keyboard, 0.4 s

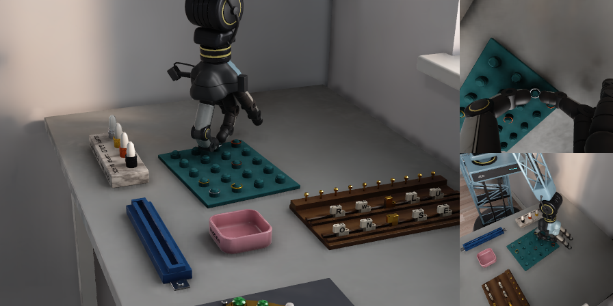R -22 589 1411, 2 100 3, 45 -4 89, 13, tips 0 -22 158, 30 122 159, 0 15 160, -30 122 159. Base. Camera 1390, 0 40 92, 100 0 0

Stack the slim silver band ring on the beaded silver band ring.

> a2 r8 x4 thumb 0 1 0 index 0 -1 1 ring 0 -2 2
